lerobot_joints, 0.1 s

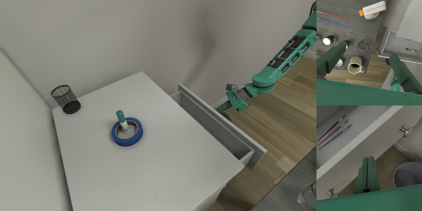R joints 11 -46 4 95 109 26 77, 214 -365 102, 56 -47 -69, -64 -77 0, 0. L joints -22 0 80 32 129 139 -42, 503 24 498, 5 -7 -100, -19 -98 6, 104. Torso joints 510. Camera 768 -117 747, -42 -56 -71, -73 67 -10
{"right_j1.pos": 11.3, "right_j2.pos": -46.0, "right_j3.pos": 3.6, "right_j4.pos": 95.5, "right_j5.pos": 108.5, "right_j6.pos": 26.2, "right_j7.pos": 77.0, "right_grip.pos": 0, "left_j1.pos": -21.6, "left_j2.pos": 0.2, "left_j3.pos": 80.1, "left_j4.pos": 32.3, "left_j5.pos": 129.3, "left_j6.pos": 139.4, "left_j7.pos": -41.9, "left_grip.pos": 100, "t1.pos": 510.1}

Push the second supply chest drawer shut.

{"right_j1.pos": 11.1, "right_j2.pos": -45.0, "right_j3.pos": 4.2, "right_j4.pos": 94.8, "right_j5.pos": 110.1, "right_j6.pos": 26.8, "right_j7.pos": 75.1, "right_grip.pos": 0, "left_j1.pos": -21.6, "left_j2.pos": 0.4, "left_j3.pos": 80.0, "left_j4.pos": 32.2, "left_j5.pos": 129.3, "left_j6.pos": 139.3, "left_j7.pos": -41.9, "left_grip.pos": 100, "t1.pos": 510.1}
